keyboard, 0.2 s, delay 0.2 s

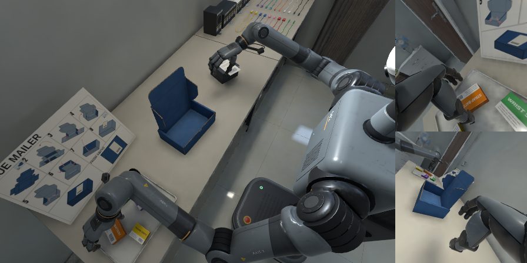R 88 609 741, -34 93 -16, -85 -37 -37, 62, tips 17 8 124, 27 86 125, 6 87 125, -16 86 121. L -331 705 84, 2 100 0, 77 -1 64, 82, tips 16 3 123, 28 -96 124, 6 -96 124, -17 -96 121. Base. Camera 1565, -3 84 55, 100 4 0

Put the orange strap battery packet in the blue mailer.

L> d2 f8 q1 x1
